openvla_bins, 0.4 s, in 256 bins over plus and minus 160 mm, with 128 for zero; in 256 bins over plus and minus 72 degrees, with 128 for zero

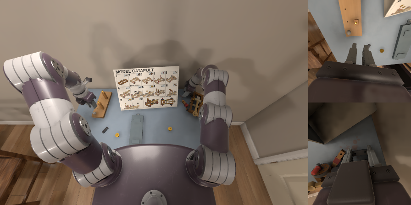R 240 -76 965, -26 47 85, 24 -82 52, 45. L -371 18 745, 1 54 84, 94 28 -18, 21. Base. Head 0 57. Camera 809, 0 -54 -84

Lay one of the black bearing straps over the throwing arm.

127 173 69 128 128 128 95 128 128 128 128 128 128 56 128 128 128 128 128
